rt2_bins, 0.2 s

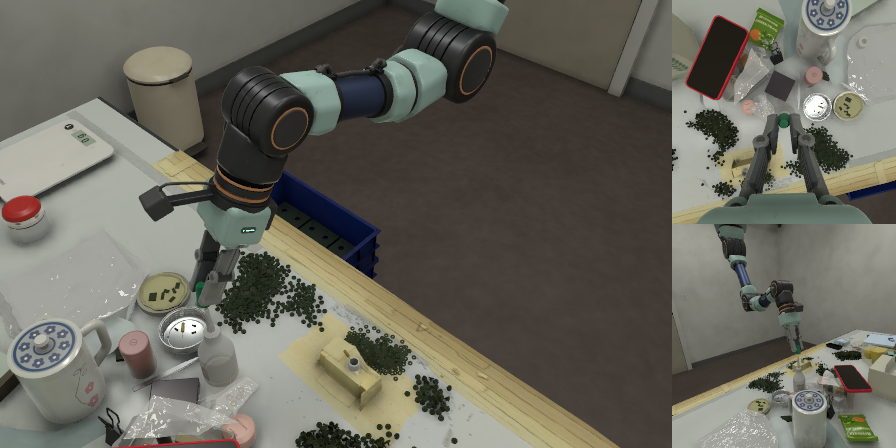R 174 -546 189, 7 -42 -90, -99 -17 0, 15. Base. Camera 647 -597 739, -65 30 -70, 41 91 1

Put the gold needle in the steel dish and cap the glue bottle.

0 128 128 121 128 128 128 255 128 128 128
